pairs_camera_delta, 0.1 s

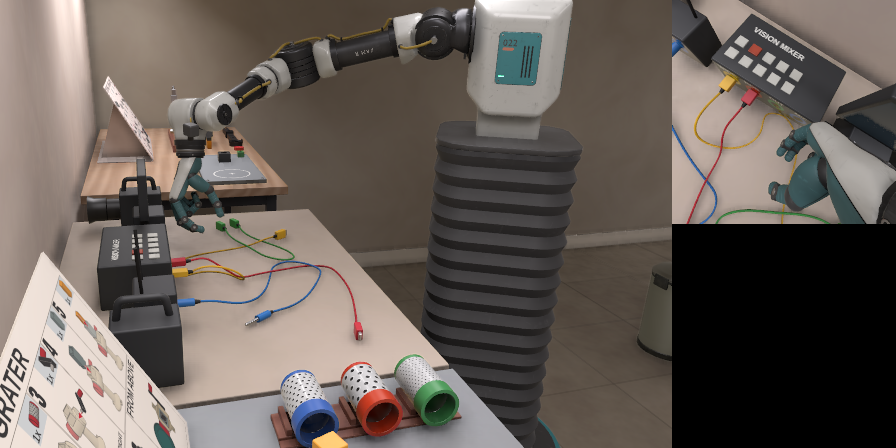R -272 -10 1293, 58 78 24, -77 62 -12, 36, tips 15 21 125, 24 72 126, 6 73 125, -10 40 66, -22 39 59. Base. Camera 503, 4 -95 -32

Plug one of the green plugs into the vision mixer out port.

position x=+1 y=-7 z=+16 rotation rx=+3.7 ry=-14.9 rz=-3.0 grip=+1 thumb thumb_x=+0 thumb_y=+0 thumb_z=+0 index index_x=+0 index_y=+0 index_z=+0 middle middle_x=+0 middle_y=+0 middle_z=+0 ring ring_x=+0 ring_y=+0 ring_z=+0 | base forward=+0 left=+0 turn_left=+0.0
